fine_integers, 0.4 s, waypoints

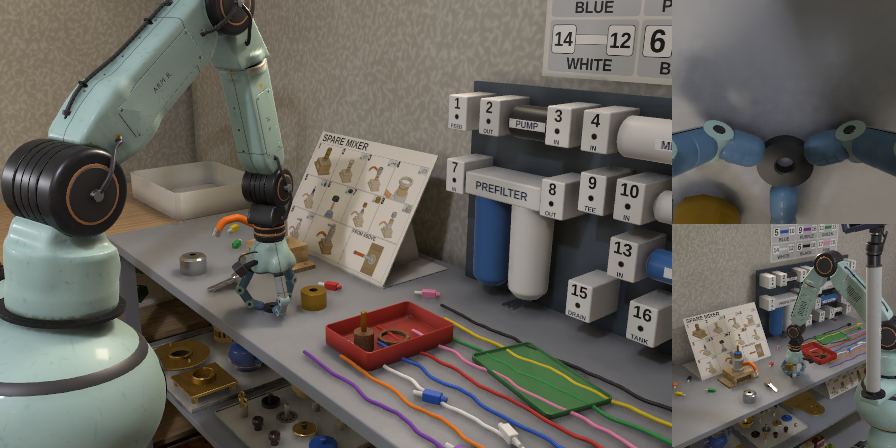R 380 111 -2, 1 1 -100, 26 97 1, 28, tips 0 -22 131, 20 11 131, -19 11 131. Base. Camera -345 -907 547, 63 72 -29, 75 -66 -1
37957,11079,-216,4107,31098,110,2848,0,-2205,13098,1968,1114,13109,-1928,1070,13121,0,0,0

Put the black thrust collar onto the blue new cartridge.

37966,11079,617,4107,31104,121,1348,0,-1845,12990,1385,818,12899,-1359,796,12910,6,5,0
